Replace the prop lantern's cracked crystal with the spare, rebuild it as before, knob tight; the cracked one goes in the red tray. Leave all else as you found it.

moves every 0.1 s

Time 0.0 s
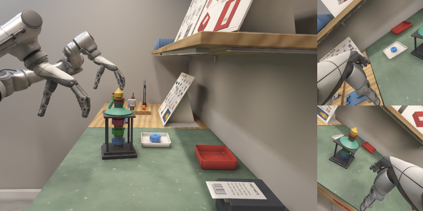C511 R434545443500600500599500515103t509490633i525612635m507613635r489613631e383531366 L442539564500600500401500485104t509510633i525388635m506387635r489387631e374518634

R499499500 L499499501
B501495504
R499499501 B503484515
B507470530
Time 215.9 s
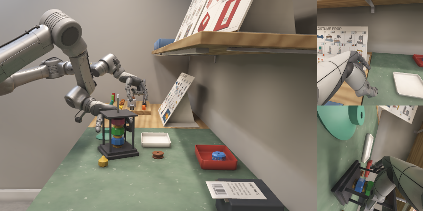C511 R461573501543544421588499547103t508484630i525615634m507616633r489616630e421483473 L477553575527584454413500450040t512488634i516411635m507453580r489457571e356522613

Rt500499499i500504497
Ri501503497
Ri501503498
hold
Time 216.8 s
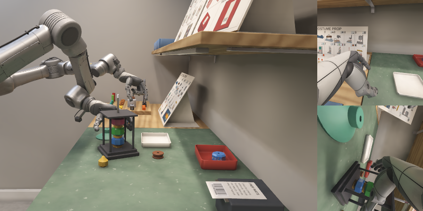C511 R460572503543544421588499547103t508483629i525620630m507620631r489621627e421483474 L477553575527584454413500450040t512488634i516411635m507453580r489457571e356522613

R486489524
R485489526501500500500e487502516
R487492527506500503500e492501510
R489497527511500506500
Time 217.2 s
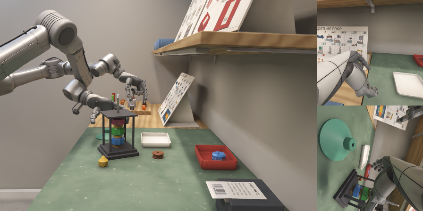C511 R454569515541549423588499547103t508482628i525621630m507621631r489621627e416483479 L477552575527584454414500450040t512488634i516411635m507453580r489457571e356522613

R491500523515500507500
R493502518516500508500
R495501513517500509500
R496501509518500509500
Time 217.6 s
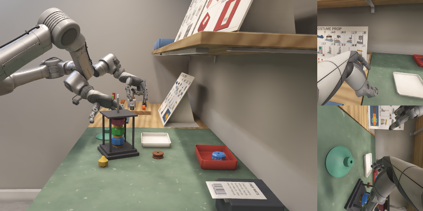C511 R451571524534570437588499547103t508482628i525621630m507621631r489621627e419482475 L477553575527584454413500450040t512488634i516411635m507453580r489457571e356522613

R497500505517500508500
R497499502517500508500
R498498500517500508500
R499498499517500508500
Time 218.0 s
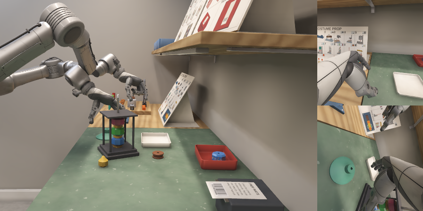C511 R449571526524587457588499547103t508482628i525621630m507621631r489621627e426481464 L477553575527584454413500450040t512488634i516411635m507453580r489457571e356522613

R500498499517500509500
R501499500517500509500
R501500500517500509500
R501500501517500509500
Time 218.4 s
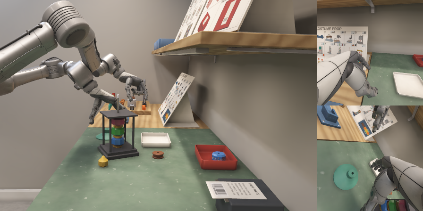C511 R449572528511597480588500547103t508482628i525621630m507621631r489621627e434482450 L477553575527584454413500450040t512488634i516411635m507453580r489457571e356522614

R501500501517500508500
R501501501517500508500
R502501501516500508500e514512472
R502501501517500509500
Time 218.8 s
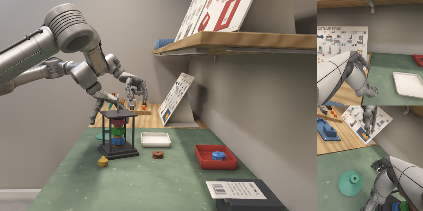C511 R449572530498600504588500547103t508482628i525621630m507621631r489621627e441486438 L477553575527584454413500450040t512488634i516411635m507453580r489457571e356522614

R501501501517500509500
R502501501517500508500
R502502501517500508500
R502502501516500508500
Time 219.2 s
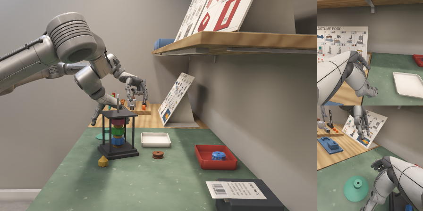C511 R450573532485595528588500547103t508482628i525621630m507621630r489621627e446493427 L477553575527584454413500450040t512488634i516411635m507453580r489457571e356522614

R501502500512499506500
R500501500508500504500e505510490
R499500500504500502500
hold
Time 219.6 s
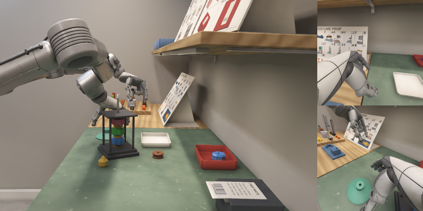C511 R450574533480591537588500547103t508482628i525621630m507621630r489621627e449497421 L477553575527584454413500450040t512488634i516411635m507453580r489457571e356522614

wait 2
Ri499500500m499499500
Rt500502501i497498501m499482501r499492502
Rt500505503i494495503m498451490r498457498
Rt501508505i493492504m499436467r499428472
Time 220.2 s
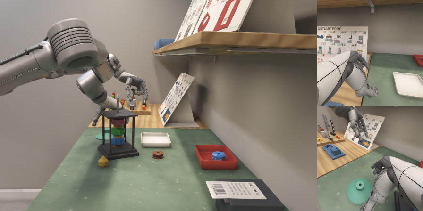C511 R450574533480591537588500547101t508484630i521618632m505586627r487593628e449497421 L477553575527584454413500450040t512488634i516411635m507453580r489457571e356522614

Rm501449453r501437450
Ri497495502m501475462r501467449
Rr501492471
Rm501498493
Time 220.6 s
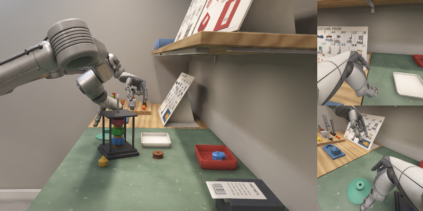C511 R450574533480591537588500547073t509490633i517612635m506548583r489544575e449497421 L477553575527584454413500450040t512488634i516411635m507453580r489457571e356522614

Rr501500497
R498504502t501506501i500497501
R495512508501500500500t502509501i500493501
R494518512t502511501i500490501
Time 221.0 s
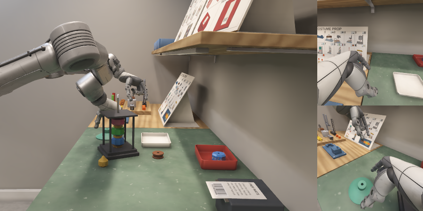C511 R449577535480591537588500548063t510497634i516605636m507547580r489544572e449498424 L477552575527584454414500450040t512488634i516411635m507453580r489457571e356522614

R493519512t502510500i500490500
R494515509t501503499i500498499
R496510506t501503500i500498500
R497505502t501504500i500496500
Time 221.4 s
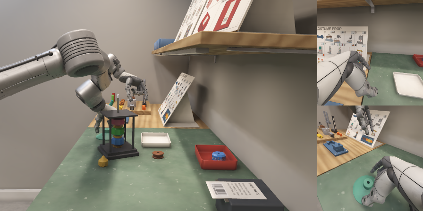C511 R447583539480591537588500548053t511504634i517599636m507547580r490544572e451502430 L477553575527584454413500450040t512488634i516411635m507453580r489457571e356522614

R498502500t501505500
hold
Rt501504500i500496500
Rt501505500
Ri500496499
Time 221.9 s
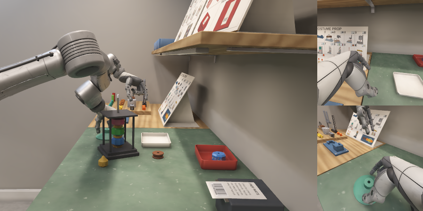C511 R446584539480591537588500547043t512510634i517592636m507547580r490544572e451503431 L477553575527584454413500450040t512488634i516411635m507453580r489457571e356522614

Rt501504500i500496500
Rt501504500i500495500
Ri500495500
Ri499495500
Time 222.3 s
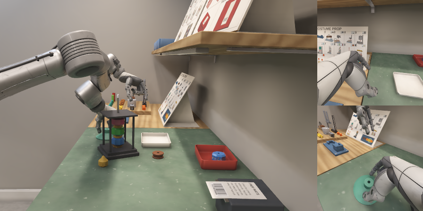C511 R446584539480591537588500547035t513515634i517587635m507547580r490544572e451503430 L477553575527584454413500450040t512488634i516411635m507453580r489457571e356522614

Ri499495500
Rt500501500i500495500
Rt500502500i500495500
R499500499t500503500i500495500
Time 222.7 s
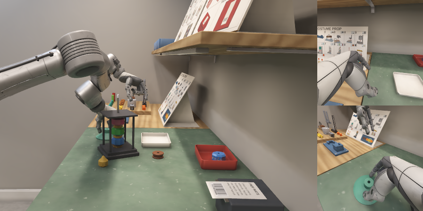C511 R446584539480591537588500547032t513516634i516582635m507547580r490544572e451503430 L477553575527584454413500450040t512488634i516411635m507453580r489457571e356522614

Ri500495500
Rt500504500i500495500
Ri500495500
Rt501504500i500495500
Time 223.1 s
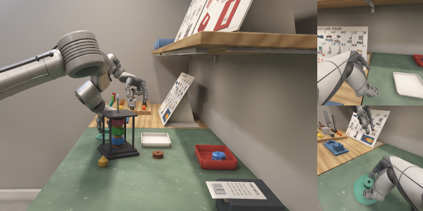C511 R446584539480591537588500547024t514521634i516575636m507547580r490544572e451503431 L477553575527584454413500450040t512488634i516411635m507453580r489457571e356522614

Rt501504500i500495500
Rt501504500i500495500
Rt500504500i500494500
Rt501504501i501494500
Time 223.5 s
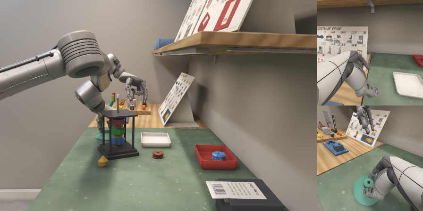C511 R446584539480591537588500547018t514524634i516570636m507547580r490544572e451503431 L477553575527584454413500450040t512488634i516411635m507453580r489457571e356522614

Rt500503500i501496499
Rt501509498i502490497m500500498r500500497
Rt501516496i502485495m500500496
R499495500t501517495i502484494r500500497
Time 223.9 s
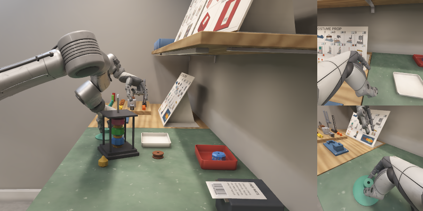C511 R446584539480591537588500547016t514526634i517568636m507547577r490544569e451503431 L477553575527584454413500450040t512488634i516411635m507453580r489457571e356522614

R499486500t501519495i502482494m500500497r500500497e497492499
R500476497t502518496m500500497r500500497e495487494
R502468494t502518496m500500497r500500497e494485488
R504462488t502518496m500500497r500500497e493485481
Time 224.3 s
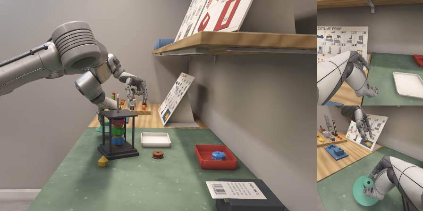C511 R447573538480591537588500547015t514526634i516568635m507548574r490544566e449497428 L477553575527584454413500450040t512488634i516411635m507453580r489457571e356522614

R507454483t502518496m500500497r500501497e492484473
R508450479t502518496m500500497r500501497e491486468
R509449477t502518496m500500497r500501497e491488468
R510450477500500501500t502518496m500500497e491491469
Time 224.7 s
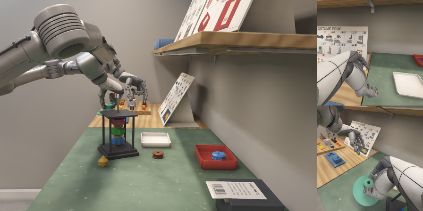C511 R451552529480591538588500547015t514526634i516568635m507548570r490545562e445490415 L477552575527584454413500450040t512488634i516411635m507453580r489457571e356522614

R511449476t502518496m500501497r499501498e491493470
R511451474t502518496
R511453472t502518496r500501499
R512456468t502518496
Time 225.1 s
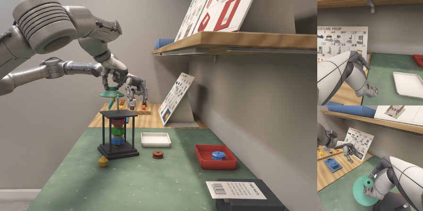C511 R457532518480590538588500547016t514526634i516568635m507549568r489546560e441487401 L477553575527584454413500450040t512488634i516411635m507453580r489457571e356522614

R513460463t502518496
R514469458t502518496
R513481456t502518496e490507467
R512493460t502518496e490509469
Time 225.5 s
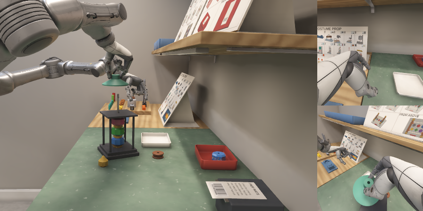C511 R463521501480590538588500547016t514526634i516568635m507549568r489546560e436489386 L477552575527584454413500450040t512488634i516411635m507453580r489457571e356522614

R509505467t502518495e494512475
R507511477t502518495e497512482
R504510486t501518496
R501506493t501518496
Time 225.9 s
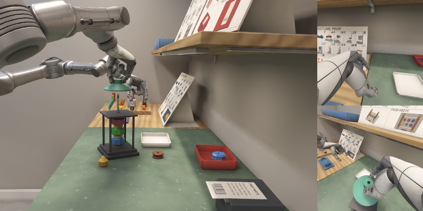C511 R466524493479590538588500547016t515526634i516568635m507549568r489546560e434493377 L477553574527584454413500450040t512488634i516411635m507453580r489457571e356522613

R499502497t501518496
Rt501518496
R499499499t501518496
Rt501518495
Rt501518495
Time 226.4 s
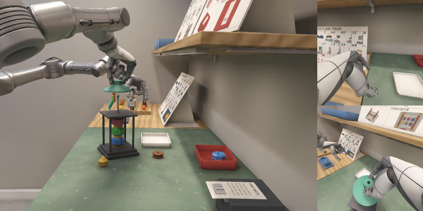C511 R467525492479590537588501547016t515526634i516568635m507549568r489546560e434493376 L477553575527584454413500450040t512488634i516411635m507453580r489457571e356522613

Rt501518495
Rt501518496
Rt501518496
R499498501t501518496
Rt501518496
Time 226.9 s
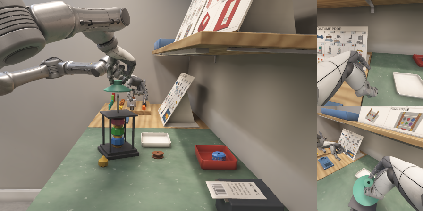C511 R467525492479590537588501547016t515526634i516568635m507549568r489546560e434493377 L477553575527584454413500450040t512488634i516411635m507453580r489457571e356522613

Rt501518496
Rt501519496
Rt501519495
R499500500t501518495
R499504500t501518495
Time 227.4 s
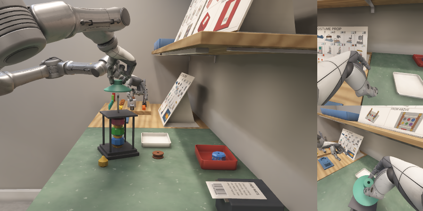C511 R467525492479590538588501547016t515526634i516568635m507549568r489546560e434493377 L477552575527584454413500450040t512488634i516411635m507453580r489457571e356522613

R500508500499500499500t501518495
R500510500t501518496
R499511500t501518496
R499513499t501518496
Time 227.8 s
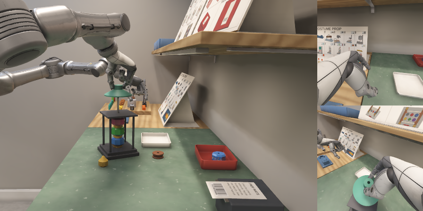C511 R467530492480591537588500547016t515526634i516568635m507549568r489546560e435494377 L477553575527584454413500450040t512488634i516411635m507453580r489457571e356522613

R499517499t501518495
R499523499t501518495
R499527500t501518495
R499523500t501518496e504505501
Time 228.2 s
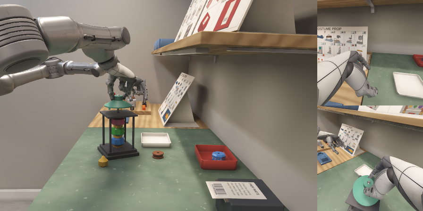C511 R467541492480591537588500547016t515526634i516568635m507549568r489546560e436498376 L477553575527584454413500450040t512488634i516411635m507453580r489457571e356522613

R499517500t501518496i503483495e502502500
R499511499t501518496
R498508499t501514497i502487497
R499504500t500505499i500495499
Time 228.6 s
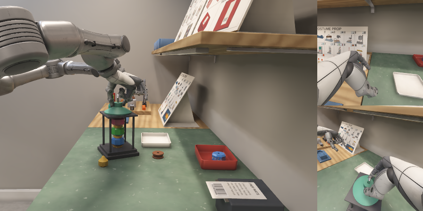C511 R467545492480591537588500547016t515526634i517568636m507549568r489546560e436498376 L477553575527584454413500450040t512488634i516411635m507453580r489457571e356522614

R499501500t500499500i500500499
R499500500t500499500i500500499
Rt500499500i500501500
Rt500499500
Rt500497500i500503500
Rt499494500i500508500m500499503r500499503
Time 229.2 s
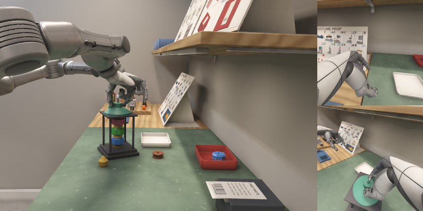C511 R467546492480591537588500547020t514523634i516571636m507549568r489546560e436498376 L477553575527584454413500450040t512488634i516411635m507453580r489457571e356522614

Rt499493500i500511500m500499505r500498506
Rt500496500m499499506r500497507
Rt500499500m499500507r500498507
R499498499t500502500m499500507r500499505
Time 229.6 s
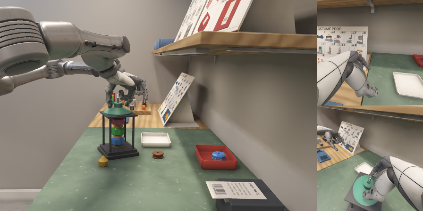C511 R467546492480591537588500547031t513517634i516581636m507547574r489543568e436498376 L477553575527584454413500450040t512488634i516411635m507453580r489457571e356522614

R501491495
R504484490t500502500r500500502
R509481485m500500502
R514484483501501501500t500499500i500501500
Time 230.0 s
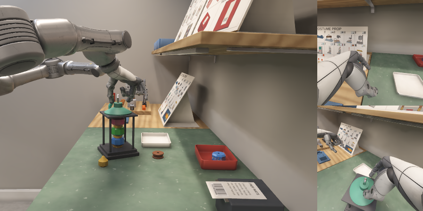C511 R469540488480591537588500547029t513519634i516582636m506547579r489543571e435499373 L477552575527584454413500450040t512488634i516411635m507453580r489457571e356522614

R524491480502503501500t499496500i500505500
R533500478502505501500t499495500i500506500
R537512479502506501500
R536523483503506500500
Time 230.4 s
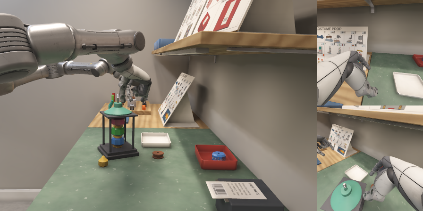C511 R481539481481590540590501543035t513516634i516587636m506547580r489543571e434503369 L477552575527584454413500450040t512488634i516411635m507453580r489457571e356522614

R532534487503507500500t500499500e506513499
R526541491503507500500e507513501
R522544495503506500500e509516503
R519546496503506500500e511517506
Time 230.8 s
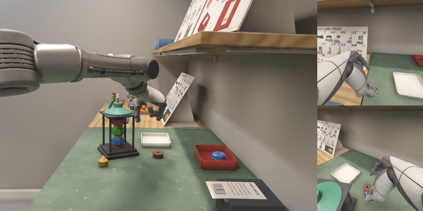C511 R495555477483588545594500534037t513514634i516588636m506547580r489543571e437509369 L477553574527584454414500450040t512488634i516411635m507453580r489457571e356522614

R518545496503506500500
R516542496503506500500
R513535497502505500500
R510527497502504500500
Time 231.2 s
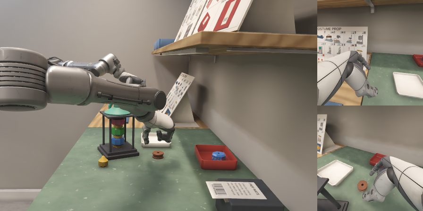C511 R504575475486585550597500526037t513514634i516588636m506547580r489543571e441516370 L477553574527584454414500450040t512488634i516411635m507453580r489457571e356522614

R507518497501503500500
R503510499
R501504500500501499500
hold
